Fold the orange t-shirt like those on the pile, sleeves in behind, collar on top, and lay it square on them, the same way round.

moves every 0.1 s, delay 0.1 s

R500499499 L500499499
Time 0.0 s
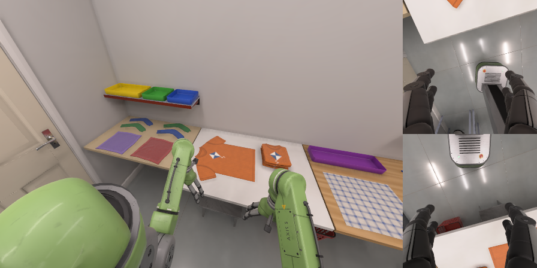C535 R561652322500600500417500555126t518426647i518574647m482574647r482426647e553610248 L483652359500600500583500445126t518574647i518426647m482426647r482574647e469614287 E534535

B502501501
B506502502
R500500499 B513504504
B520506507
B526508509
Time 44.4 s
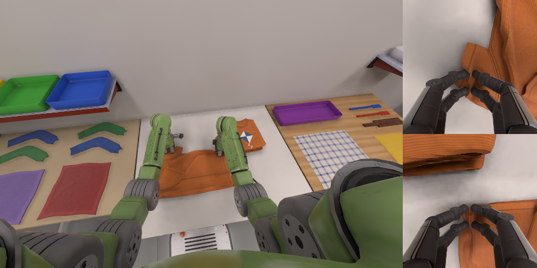C554 R528692359500600501514501401004t518490645i518510645m482510645r482490645e543636284 L454692363500600501514501401004t518510645i518490645m482491645r482509645e452630286 E492555

Rt500507497i500489496m500488495r500512495 L500503499t500495498i500508497m500509497r500491497
R500504498t500513494i500481491m500480490r500520490 Lt500491496i500513494m500514493r500486493
Rt500518491i500475486m500474485r500526485 Lt500488495i500517492m500518491r500481491
Rt500522487i500469480m500468479r500532479 Lt500480489i500528483m500529482r500471482
Rt500523487i500468479m500467479r500533479 Lt500477487i500532479m500533478r500467478
Ri500467479 Lm500534477r500466478
Rr500534478 Li500533478
Rm500467478
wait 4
R501502498500500500500 L500499498
R501500498 L500495498
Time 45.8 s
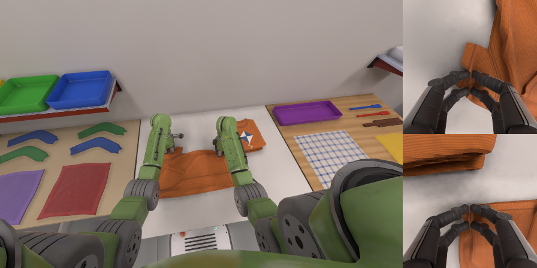C554 R528692359500600500514500401000t518492644i518508644m482508644r482492645e543636283 L454692363500600500514500401000t518509645i518493644m482492645r482508645e452630285 E492555

R500497498501500500500 L500490498501500500500
R500495498 L500486498502500500500
R500493497502500500500 L500484497502500501500
R500492498 L500483497502500501500
R500491498502500500500 L500483496
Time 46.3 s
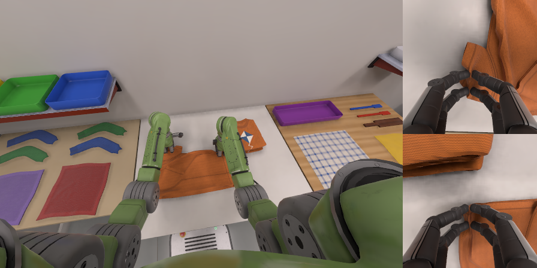C555 R528690358500600502514502401000t518491645i518508644m482508644r482492645e543636281 L454687361499600502514502401000t518509645i518493644m482492645r482508645e452630283 E492555

R500491498 L500481496502500500500
R500491498502500501500 L500480495503500500500
R500490497504500501500 L500478493503500500500
R500489496505500501500 L500475490504500501500
R500488495505500500500 L501474487505499501500
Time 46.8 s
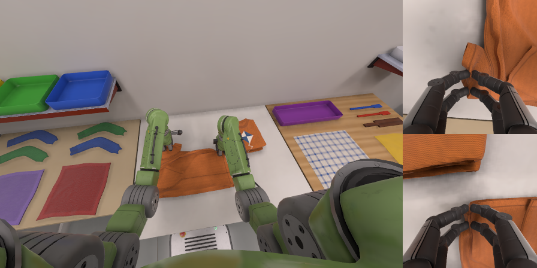C555 R528685357499600506514506401000t518491645i518508644m482508644r482492645e544636278 L454676359499600507514507401000t518509645i518493644m482492645r482508645e452630279 E492555

R500488494505500500500 L501474485505500501500
R500489494505500501500 L501476484504500501500
R500490495505499501500 L501479484504500500500
R500492495505500501500 L502482485505500500500
R500493494505500501500 L501485486505500501500
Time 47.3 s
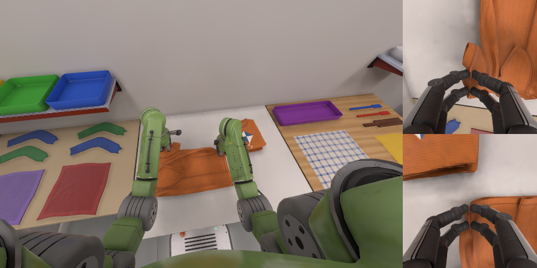C555 R528680355498599516514516402000t518491645i518507644m482508644r482492645e545637273 L455664353498599516514516402000t518509645i518493645m482492645r482508644e452629271 E492555

R501494494505500501500 L501488486505500501500
R501495494505500500500 L501490486504500501500
R500496494505500500500 L501490487504500501500
R500497494504500501500 L501492488504500501500
R501497495504500501500 L501494489504500500500
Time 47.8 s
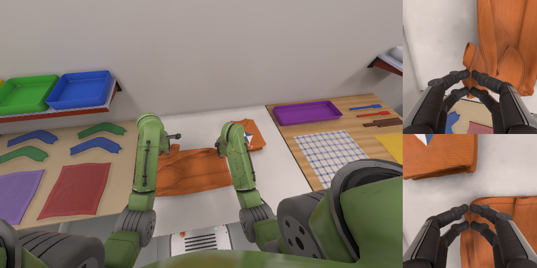C555 R528677353497597525514525404000t518491645i518507644m482508644r482491645e546639266 L455657346496597525514525404000t518508645i518493645m482492645r482508644e452631262 E492555

R501497496504500500500 L501495490504500500500
R500497496503500500500 L501496491
L500498494501500500500
hold
hold
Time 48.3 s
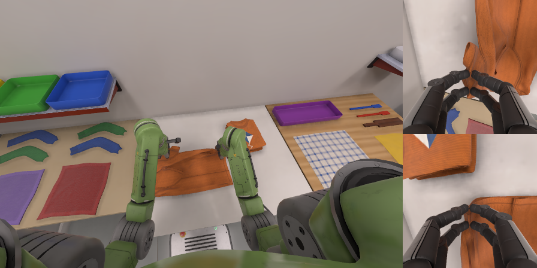C554 R528675352496595530514530406000t518491645i518507644m482507644r482491645e547639261 L456655342496595530514530406000t518508645i518493645m482492645r482508644e452632256 E492555

hold
hold
hold
R500500497502500500500 L501502495502500501500
R500501496503500501500 L502504491503500501500
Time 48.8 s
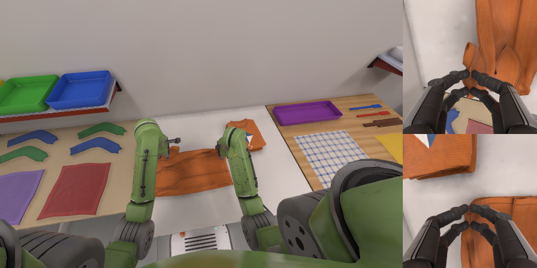C555 R528675352496595530514530406000t518491645i518507644m482507644r482491645e547639261 L456655342496595530514530406000t518508645i518493645m482492645r482508644e451632256 E492555

R501502495504500501500e501500494 L502506488504500501500e499510484
R501502495504500501500 L501506487504500500500
R501502495505500500500 L501507487504500500500
R500502495505500500500 L502508487505500501500
R501504495505500501500 L502510486505500501500
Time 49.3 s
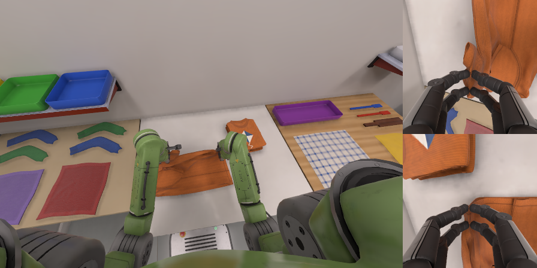C554 R529676350495593536513537408000t518491645i518507644m482507644r482491645e548639256 L457657337495593536514536408000t518508645i518492645m482492645r482508644e451635247 E492555

R501504495506499501500t500524486 L502512485505500501500t500477487
R501504495506499501500 L502512485505500501500
R501505494505500501500 L502513484506500501500
R501505494505500501500 L502515484505500500500
R501505494505500500500 L502516485505500500500
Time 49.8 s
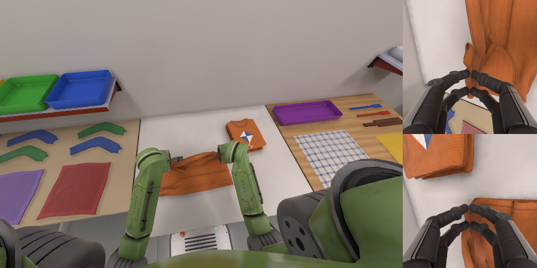C554 R529678348493589545513545412000t518491645i518507644m482507644r482491645e550640247 L458663330493589545513545412000t518508645i518492645m482492645r482508644e448638233 E492555

R501506495505500500500 L502516486505500501500
R501506496505500501500 L502517487505500501500
R501506495504500501500m500468479 L501517488504500500500
R501505496504500501500 L501516489503500500500
R500505496503500500500 L501514491503500500500
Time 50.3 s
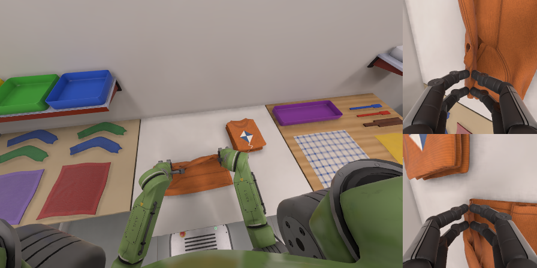C554 R530681346492585552512552416000t518491645i518507644m482507644r482491645e552640240 L459672323492585552513552416000t518508645i518492645m482492645r482508644e443637219 E492555

R500505497502500500500 L502513493503500500500
R500505497502500500500 L501513493
R501505498 L501512494502501501500
R501504498502500500500 L501510495
R501504498 L500509496502500500500
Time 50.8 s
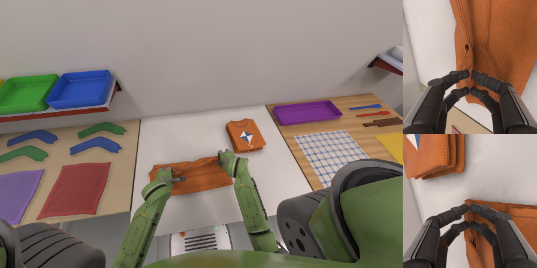C554 R530684345492583555512556418000t518491645i518507644m482507644r482491645e553639236 L459679320492583555512556418000t518508645i518492645m482492645r482508644e440636213 E492555

R500504498501500501500 L500508497
R500503498501500501500 L501507497501500500500
R500502499501500500500
hold
L500500500
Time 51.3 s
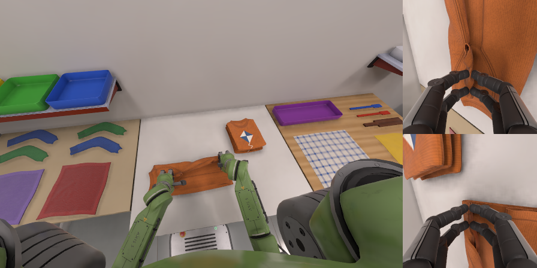C554 R530686344492582557512558419000t518491645i518507644m482507644r482491645e554639234 L459683318492582557512558419000t518508645i518492645m482492645r482508644e438635211 E492555

hold
hold
hold
L500500500
L500500501
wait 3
R500501499 L500502500
R501503499 L500503501
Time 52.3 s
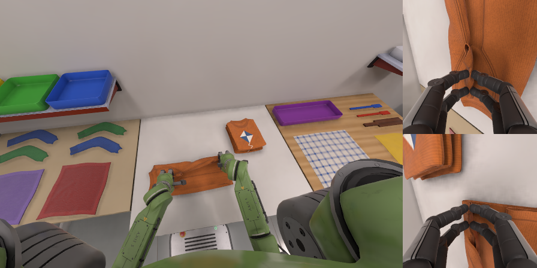C554 R530686344492582557512558419000t518491645i518507644m482507644r482491645e554639234 L459683319492582557512558419000t518508645i518492645m482492645r482508644e438635211 E492555

R501504499 L500504501
R500504500t500524486 L500503501t500478487i500533478m500534478
R500502500t500517491i500477487m500477487r500526485 Lt500484491i500525485m500525485r500475486
R500500499t500505498i500494497m500493497r500509496 Lt500496498i500508496m500508496r500492496
Rt500492501i500511502m500510502r500492501 Lt500510502i500491502m500491502r500509502
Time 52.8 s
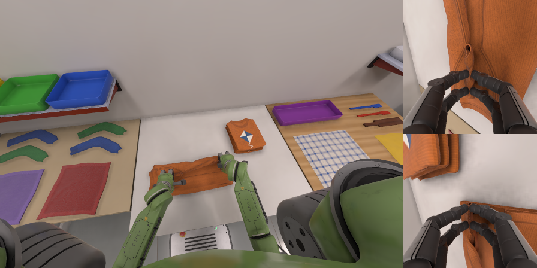C554 R530687344492582557512558419000t518490645i518507644m482507644r482491645e554639234 L459685319492582557512558419000t518508645i518492645m482492645r482508645e438636211 E492555

R500499498t500494501i500509502m500509502r500494501 L500499499t500507502i500492502m500493502r500508502
R501499497t500488501i500515502m500515502r500487501 L500498498t500513502i500485502m500486502r500514502
R501498496t500496501i500506501m500506501r500495501 L501497497t500503501i500494501m500495501r500505501
R501498496t500494500i500507500m500507500r500492500 L501497496t500506500i500493500m500493500r500507500
R500498495t500498500i500503500m500503500r500497500 L500498496t500501500i500498500m500498500r500502500
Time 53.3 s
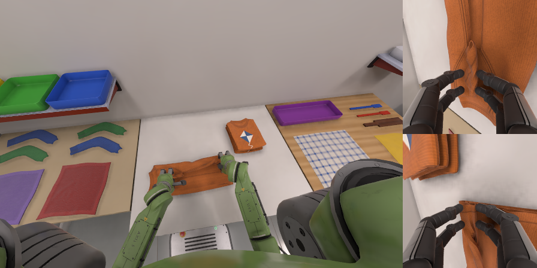C554 R530687343492582557512558419024t518480647i518520646m482520646r482481646e554639233 L460684319492582557512558419023t518520647i518481647m482481647r482519647e438635211 E492555

R501497493t500494500i500506500m500506500r500494500 L500498495t500506500i500494500m500493500r500507500
R501497492t500496500 L501498493r500505500
R501498490 L502499491
R501498489 L502499489
R502496487 L502498487
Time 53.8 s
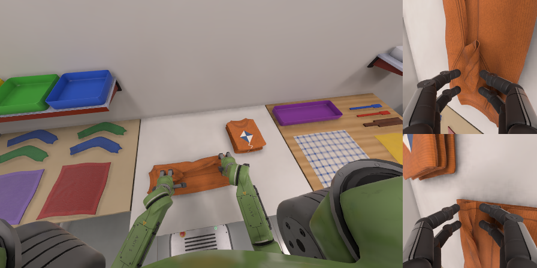C554 R531686339492582557512558419035t518474647i518526646m482526646r482475647e556638229 L460683315492582557512558419035t518526647i518475647m482474647r482525647e435634209 E492555

R502495486 L502496486
R502493486 L501494486
R502491487 L502491488
R502487489 L502489489499500500500
R501484492 L501486491
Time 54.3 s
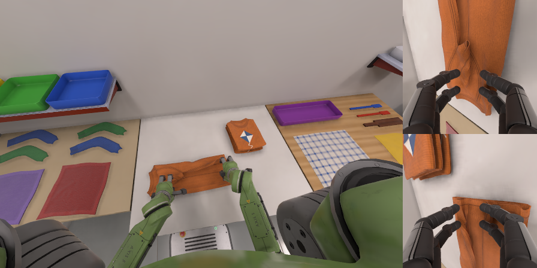C554 R532682332492582557512558419036t518474646i518526646m482526646r482474647e558634223 L461681309492582557512558419036t518526647i518474647m482474647r482526647e429631206 E492555

R501482495 L501484494
R501483496 L501484496
R501490498 L500489499
R500497500
hold
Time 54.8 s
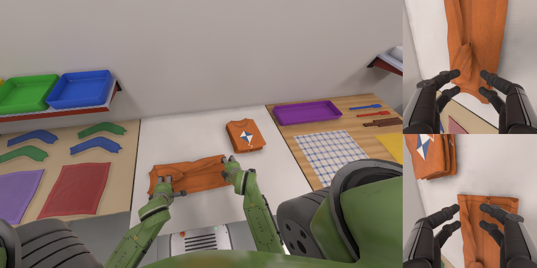C554 R532675329492582557512558419036t518474646i518526646m482526646r482474647e559632220 L461673305492582557512557419036t518526647i518474647m482474647r482526647e426629205 E492555

hold
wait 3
R500501501
hold
hold
hold
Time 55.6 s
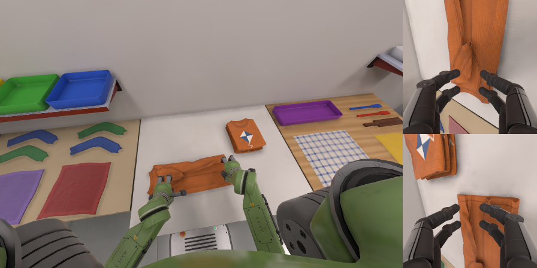C554 R532675330492582557512558419036t518474646i518526646m482526646r482474647e559632221 L461673306492582557512557419036t518526647i518474647m482474647r482526647e426629205 E492555

R502498504498503501500t500496500i500504500m500504500r500496500 L505498502499503501500t500499500i500501500m500501500r500499500
R504495507497506503500 L509496504497506502500
R506494510496508504500 L511495506496508503500
R507495511495509504500 L512495507495508504500
R508495512495510504500 L514495507495509504500
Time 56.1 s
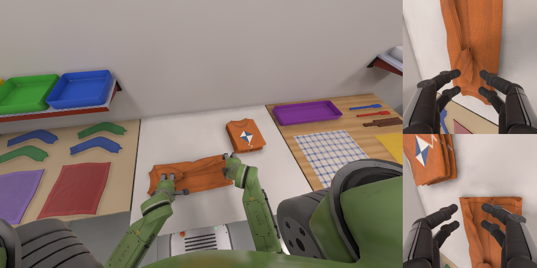C554 R534673333493584554502554416043t518470647i518530646m482530647r482471647e556634224 L465672307494584554503554416034t518525647i518475647m482474647r482525647e428630208 E492555

R508494512495510504500 L515495507495510504500
R509493512494511504500 L516495507494511504500
R511492513494512505500 L518495508494512504500
R512492514494513505500 L519496509493512505500
R513493513494513505500 L520497509493512505500
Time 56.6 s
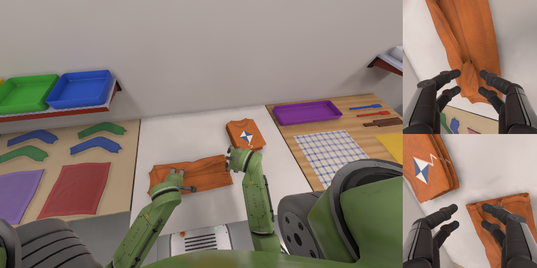C554 R539670339496589546481545413044t518470647i518530646m482530646r482470647e551637236 L473670311497589546482545412034t518525647i518475647m482475647r482525647e434634219 E492555

R514492513493513506500 L521497509493513505500
R516491513493514506500 L522498509493514505500
R517491513493514506500 L522498510493514505500e521505530
R517491513493515506500 L523498510492514505500e522504531
R518491512493515506500 L524499509492514506500e522502531
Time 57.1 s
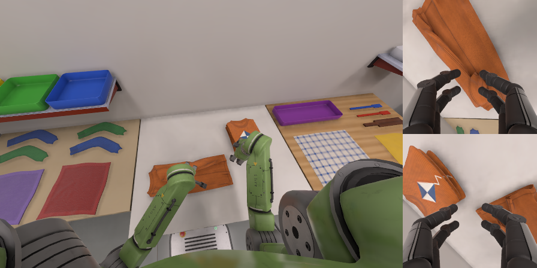C554 R547666345496593536455530416044t518470647i518530646m482530646r482470647e548638251 L485669316498594535457530415034t518525647i518475647m482475647r482525647e443637234 E492555

R519492511493515505500 L525499509492514506500
R520492510493515504500 L526500509493515504500
R520491509493516503500 L526500509494516502500
R520491509493516502500 L525501509494516502500
R521492508494516501500 L525503509494516501500
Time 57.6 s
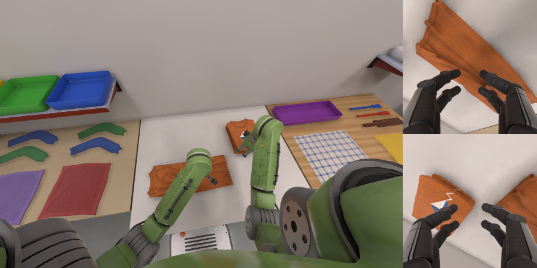C555 R557663351497597524430515430044t518470647i518530646m482530646r482470647e549635265 L498670320497597523433515428034t518525647i518475647m482475647r482525647e454638249 E492555

R522492508494516501500 L525505508495516501500
R522492508494516501500 L525506508495515501500
R523492508495515501500 L525507507495515500500
R522492507495515501500 L524508507495514500500
R522493506495514501500 L524509507495514501500
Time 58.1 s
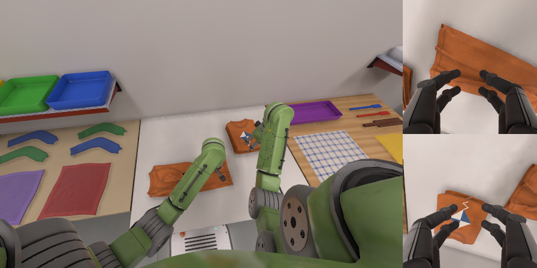C555 R569659355500599514413507451044t518470647i518530646m482530646r482470647e552630277 L512673325500599513415507448034t518525647i518475647m482475647r482525647e464635260 E492555

R521493506495513501500e509483518 L523508507496513501500e511498511
R521493505495512501500e509482516 L521509506496512500500e516498516
R520493504496512500500e509483514 L520509506496512500500e516497516
R518494504496511500500e508483513 L519508506496511500500e509499509
R518494504496510500500e509484513 L518507505497510500500e515494513
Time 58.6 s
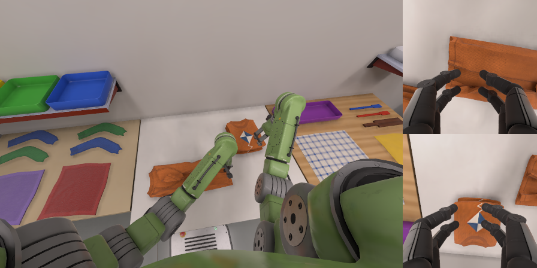C555 R580656359500600505404502473044t518470647i518530646m482530646r482470647e557622286 L523679329501600505405502469034t518525647i518475647m482475647r482525647e472634269 E492555

R516495502497509501500e509485511 L517508504497509501500e508497508
R514495502498508501500e508486509 L514507503498508501500e513493511
R508497500498505500500 L508503502
hold
L499500498500500499500
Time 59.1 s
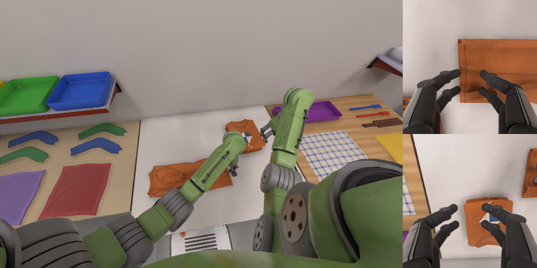C555 R587655360499600499401499486044t518470647i518530646m482530646r482470647e560615291 L530683331499600500402500481034t518525647i518475647m482475647r482525647e478631274 E492555

hold
R499499499 L499499499
hold
hold
L499499499
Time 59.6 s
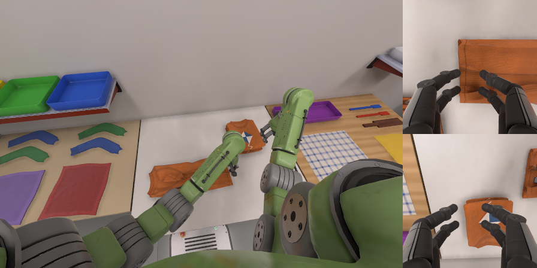C555 R587655360500600500401500486044t518470647i518530646m482530646r482470647e561615291 L531683331500600500402500481034t518525647i518475647m482475647r482525647e479631274 E492555

hold
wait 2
L499499499
L499501499
L499504499
L499507499
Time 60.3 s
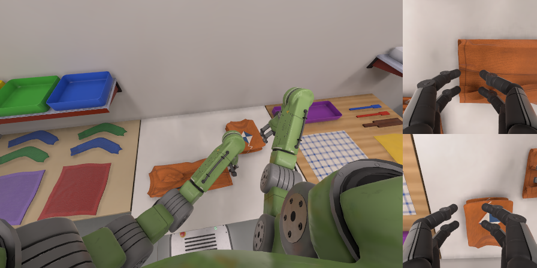C555 R587655360500600500401500486044t518470647i518530646m482530646r482470647e561615291 L530683331500600500402500481034t518525647i518475647m482475647r482525647e478631274 E492555

L499509499
L498510499500501500500
L498511499
L499510499
L499508499
